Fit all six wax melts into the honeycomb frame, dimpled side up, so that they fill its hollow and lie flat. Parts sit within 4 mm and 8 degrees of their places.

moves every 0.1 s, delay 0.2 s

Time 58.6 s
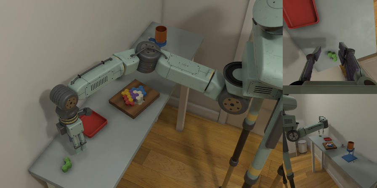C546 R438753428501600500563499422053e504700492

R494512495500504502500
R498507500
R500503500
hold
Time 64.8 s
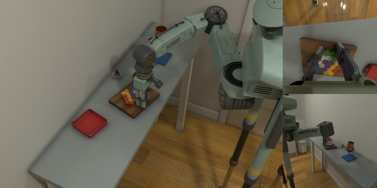C546 R502763496500600500448501414039e576696548

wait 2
R500496500
R500492500
R500489500
R500486500500500500536e502491498
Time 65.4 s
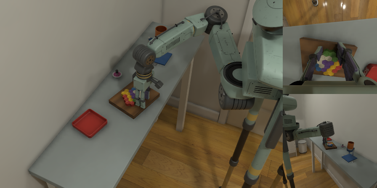C546 R502762496500600500448500414044e576695548

R500480500e503488497
R500472500e503487496
R501467500e503486495
R500466500e503486496
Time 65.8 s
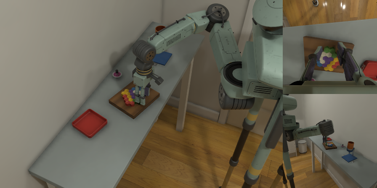C546 R502756496500600500448500414048e577692548

R500470500e502488496
R500477500e501490496
R500485500
R500491500
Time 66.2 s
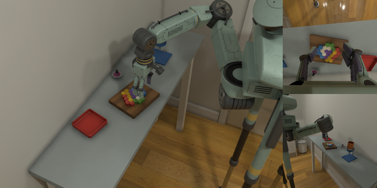C546 R502742496500600500448500414080e578687546

hold
hold
hold
hold
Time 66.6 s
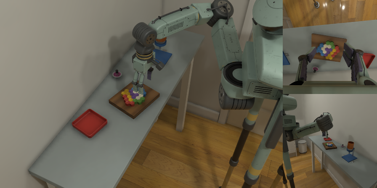C546 R503738496500600500448500414080e578685545

hold
hold
hold
hold
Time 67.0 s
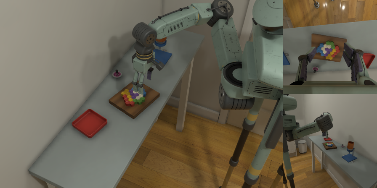C546 R503738496500600500448500414080e578685545

hold
hold
hold
hold
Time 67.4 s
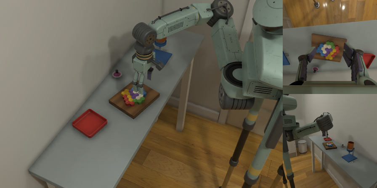C546 R503738496500600500448500414080e578685545

done
